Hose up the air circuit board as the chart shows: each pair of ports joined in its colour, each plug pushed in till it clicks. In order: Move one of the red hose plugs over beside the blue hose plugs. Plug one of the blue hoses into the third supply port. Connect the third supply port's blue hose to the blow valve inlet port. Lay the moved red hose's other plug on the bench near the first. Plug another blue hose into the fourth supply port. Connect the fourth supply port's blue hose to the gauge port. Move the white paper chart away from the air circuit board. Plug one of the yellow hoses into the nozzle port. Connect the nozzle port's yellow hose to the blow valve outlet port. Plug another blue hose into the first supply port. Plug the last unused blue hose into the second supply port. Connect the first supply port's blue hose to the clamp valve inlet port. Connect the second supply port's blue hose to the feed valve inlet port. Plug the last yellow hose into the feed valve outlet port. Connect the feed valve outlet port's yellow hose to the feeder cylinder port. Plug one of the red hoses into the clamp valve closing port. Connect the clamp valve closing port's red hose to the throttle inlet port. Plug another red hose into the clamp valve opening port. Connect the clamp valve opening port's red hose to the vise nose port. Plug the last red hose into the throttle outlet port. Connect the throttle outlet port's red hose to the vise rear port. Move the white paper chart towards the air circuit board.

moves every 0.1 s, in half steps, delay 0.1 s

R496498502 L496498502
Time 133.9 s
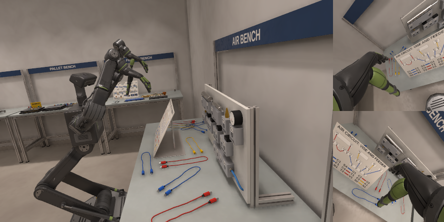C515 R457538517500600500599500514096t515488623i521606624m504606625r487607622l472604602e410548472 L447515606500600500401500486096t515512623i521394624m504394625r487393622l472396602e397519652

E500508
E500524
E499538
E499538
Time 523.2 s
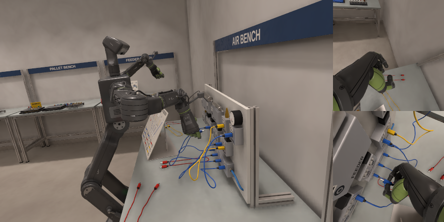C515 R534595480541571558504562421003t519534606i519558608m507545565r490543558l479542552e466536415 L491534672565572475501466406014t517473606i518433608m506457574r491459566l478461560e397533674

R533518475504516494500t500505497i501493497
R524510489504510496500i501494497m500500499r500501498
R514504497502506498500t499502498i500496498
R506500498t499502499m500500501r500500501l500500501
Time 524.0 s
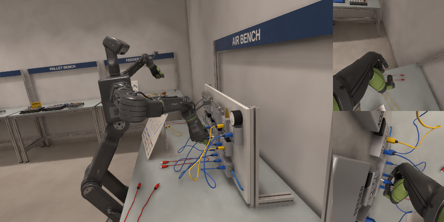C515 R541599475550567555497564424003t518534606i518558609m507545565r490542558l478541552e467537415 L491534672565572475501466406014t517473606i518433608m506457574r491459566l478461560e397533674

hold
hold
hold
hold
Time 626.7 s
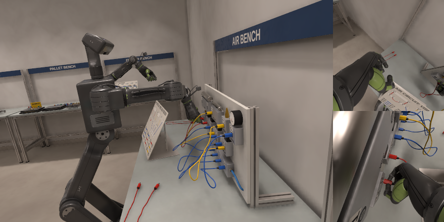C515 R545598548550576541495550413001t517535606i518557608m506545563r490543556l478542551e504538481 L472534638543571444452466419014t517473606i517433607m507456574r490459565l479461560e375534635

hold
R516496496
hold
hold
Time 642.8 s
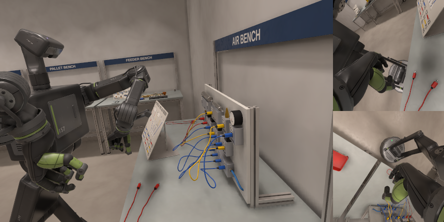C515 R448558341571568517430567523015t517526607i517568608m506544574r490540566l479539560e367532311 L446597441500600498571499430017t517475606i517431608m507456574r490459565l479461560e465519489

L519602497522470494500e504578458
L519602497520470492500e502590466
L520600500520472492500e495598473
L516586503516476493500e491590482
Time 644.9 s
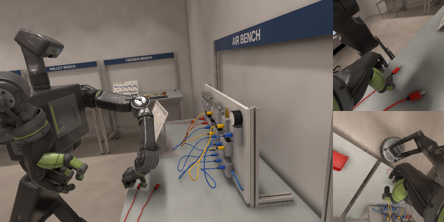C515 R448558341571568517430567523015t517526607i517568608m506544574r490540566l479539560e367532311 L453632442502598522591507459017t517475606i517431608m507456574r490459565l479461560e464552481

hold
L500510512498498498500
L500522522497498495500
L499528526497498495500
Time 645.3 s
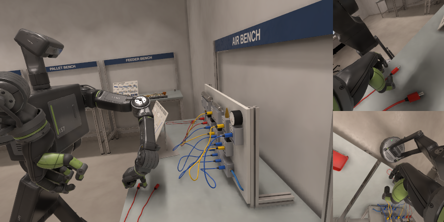C515 R448558341571568517430567523015t517526607i517568608m506544574r490540566l479539560e367532311 L454634444504598521592505460017t517475606i517431608m507456574r490459565l479461560e464552483

L500524520497498495500
L499520514
L499516506
hold
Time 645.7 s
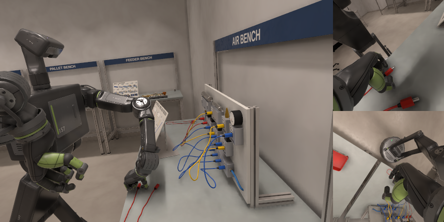C515 R448558341571568517430567523015t517526607i517568608m506544574r490540566l479539560e367532311 L454639447506598520592503461016t517475606i517431608m507456574r490459565l479461560e464554486

L497504504
Lt499501502
hold
Lt499496502i500505500
Lt500496501
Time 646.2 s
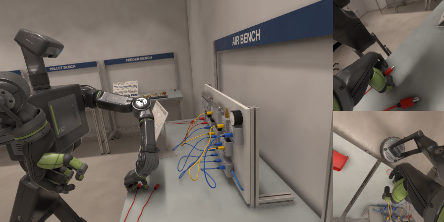C515 R448558341571568517430567523015t517526607i517568608m506544574r490540566l479539560e367532311 L454639447506598519592502461015t518475606i517432608m507456574r490459565l479461560e464554486

L497506504i500505500
Li501505500
Lt500498501i501505500
Lt500498501i501505500
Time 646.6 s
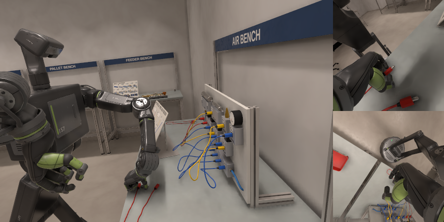C515 R448558341571568517430567523015t517526607i517568608m506544574r490540566l479539560e367532311 L454639447506598519592502461009t518471605i518438608m507456574r490459565l479461560e464554486

Lt499497501i500505500
Lt499496501i500505500
Lt500501501i500501500
Lt500493498i501507496m500500499r500500499l500500499
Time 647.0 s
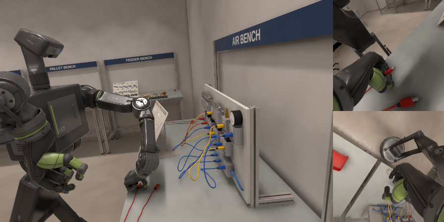C515 R448558341571568517430567523015t517526607i517568608m506544574r490540566l479539560e367532311 L454639447506598520592502461005t518469605i518442608m507456574r490459565l479461560e464554486

Lt501485493i503514490m500500497r500500497l501500497
Lt502479490i504519486
Lm500500497r500500497
L498496502t503481490i504520488m500500497r500500497l501500497
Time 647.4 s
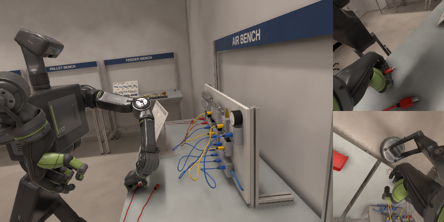C515 R448558341571568517430567523015t517526607i517568608m506544574r490540566l479539560e367532311 L454639447506598520592502461001t518466604i519444606m507456571r490459562l479461557e464554486

L498490502m500500497
L498482502t502482491i503518490m500500497r500500497
L498474502t502486492i503514492m500500497r500500497l500500498
L498470502t501490495i502510495m500500497l500500498
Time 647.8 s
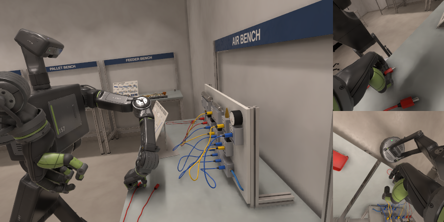C515 R448558341571568517430567523015t517526607i517568608m506544574r490540566l479539560e367532311 L454636447506598520592503461001t517466606i519444607m507456567r491460559l479461554e464552486

L499470504t502492495i502509495m500500497r500499497l500500498
L499480504m500500497l500499498
L498492502
hold
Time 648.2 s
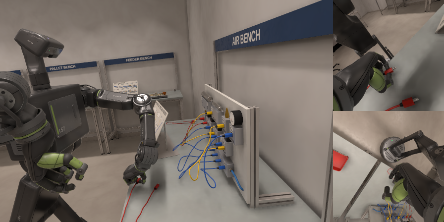C515 R448558341571568517430567523015t517526607i517568608m506544574r490540566l479539560e367532311 L454632447506598520592503461001t517466606i520443607m507456564r491459556l479460552e465550487

Lm500499499r499498499l500499500
L500496502t502493495i500508496
L502478509496504497500t501494496i499506497
L506456520491508496500t501496497i499505498l500499499
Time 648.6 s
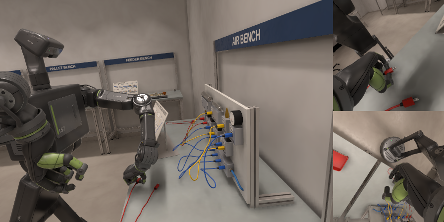C515 R448558341571568517430567523015t517526607i517568608m506544574r490540566l479539560e367532311 L454631447506598519592502460002t518466606i519443607m507455563r490457556l478459551e465549488

L518432536482510499500i500504498
L527418550476514499500t501497497
L532412557471514501500t501496497i501506498
L533414559471514503500
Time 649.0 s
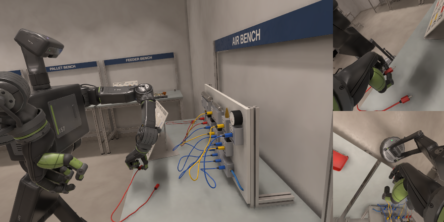C515 R448558341571568517430567523015t517526607i517568608m506544574r490540566l479539560e367532311 L460615456509600501587493452002t518466606i518442608m507455563r490457556l478458551e467536507

L538416558471512505500t501495497i501507497
L540416557473510505500
L542418557473508503500t501494496i502508496
L544420557473508503500
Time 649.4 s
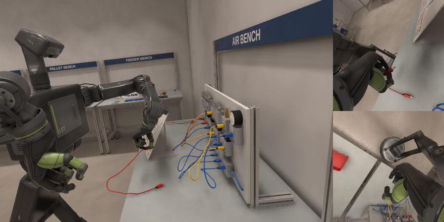C515 R448558341571568517430567523015t517526607i517568608m506544574r490540566l479539560e367532311 L468596467506598479583484447002t519466606i518442608m507455563r490457556l478458551e461527528

L546422558475506503500t500495497i501507497
L550422556475504501500
L553424555475502501500e471480543
L557426556478500500500e476476532
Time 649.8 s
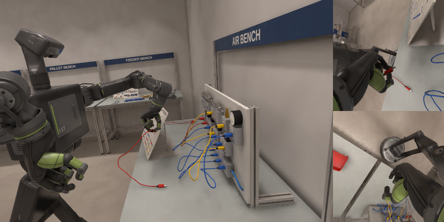C515 R448558341571568517430567523015t517526607i517568608m506544574r490540566l479539560e366532311 L479579479503592461582475448002t518466606i518442608m507455563r490457556l478458551e454523541

L561432554480500496500e481484523
L563438555481498492500t501496497i501506497e484492519
L569444554482496488500t501495497i501507497e487492514
L575454555483496482500e493490507
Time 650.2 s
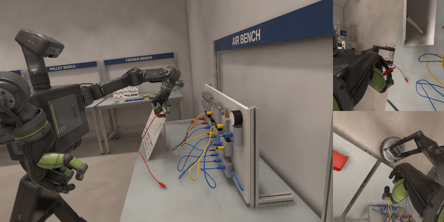C515 R448558341571568517430567523015t517526607i517568608m506544574r490540566l479539560e366532311 L493565490508585447581463453002t518466606i518442608m507455563r490457556l478458551e450520546

L580474552485496473500
L582492550487496463500
L581516546489498453500
L578540541489502449500
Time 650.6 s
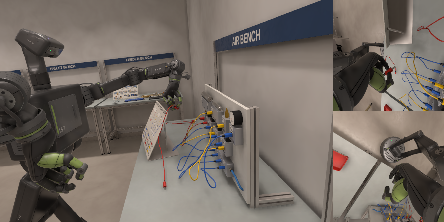C515 R448558341571568517430567523015t517526607i517568608m506544574r490540566l479539560e366532311 L512563500529574439569440460002t518466606i518442608m507455563r490457556l478458551e448521549

L571560536488506445500
L563570530488508445500
L556580527490510445500
L552586524490514447500
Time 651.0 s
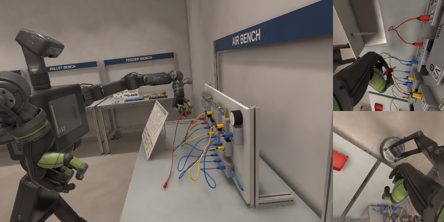C515 R448558342571568517430567523015t517526607i517568608m506544574r490540566l479539560e366532311 L527576507550553432538416462002t518466606i518442608m507455563r490457556l478458551e442530557

L551588520487518449500
L550586518487518453500
L542568512489516463500
L531546508491512474500
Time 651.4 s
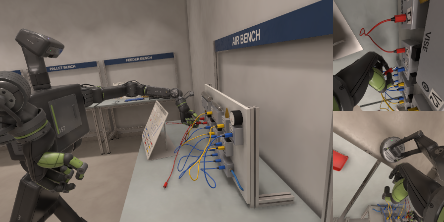C515 R448558342571568517430567523015t517526607i517568608m506544574r490540566l479539560e367532311 L539592511554530421504406467002t518466606i518442608m507455563r490457556l478458551e440542558

L522526502493508484500
L514512501496504491500t500494498i502509496
L507504497497502495500t499496499i501507497
L503500496i501506497
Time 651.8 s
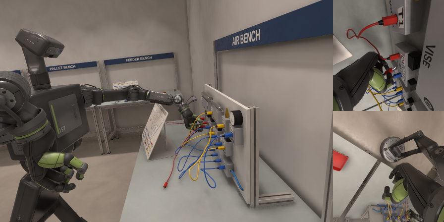C515 R448558342571568517430567523015t517526607i517568608m506544574r490540566l479539560e367532311 L542596511553523418495405471002t518466606i519443608m507455563r490457556l478458551e441546556

L500498498t500497499i501505498m500500501r500500501l500500501
Lt501497498m500500502r500501502l501501502
hold
Lm500500502r500501502
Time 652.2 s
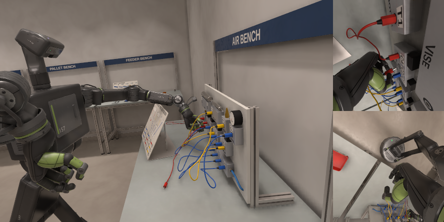C515 R448558342571568517430567523015t517526607i517568608m506544574r490540566l479539560e367532311 L543596511553522418495404471003t517467607i519443609m507455564r490458557l478459552e441546556

hold
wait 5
L504498501
L510498502
L510498500
